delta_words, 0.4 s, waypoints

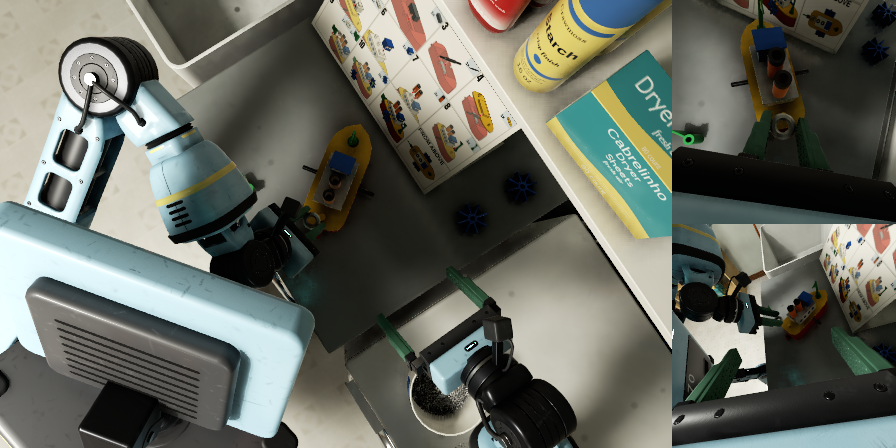R 115 752 -44, -51 60 61, 83 16 53, 110. L -46 945 82, 43 81 40, 68 0 -73, 30. Base. Camera 1069, 0 100 8, 100 0 0

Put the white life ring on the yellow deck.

R right 0 L right 17 down 29 away 11 ccw 10 close 12 B500500500
